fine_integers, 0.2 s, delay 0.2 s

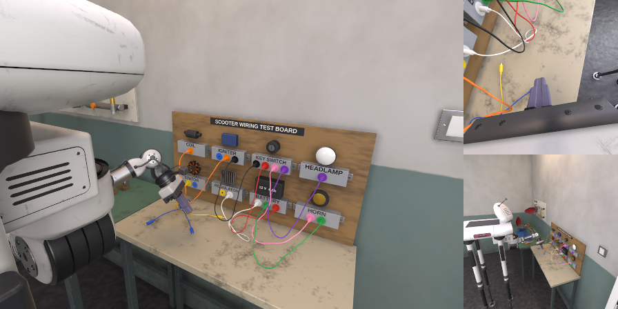R 672 116 121, 23 -52 -82, -91 -41 1, 0. Base. Camera 84 -361 563, 84 44 -30, 47 -88 3
67170,11650,12140,22874,-14738,7045,0,0,0,0

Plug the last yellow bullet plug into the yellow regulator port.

69630,10440,5547,21135,-16539,6646,14,0,-1,-1
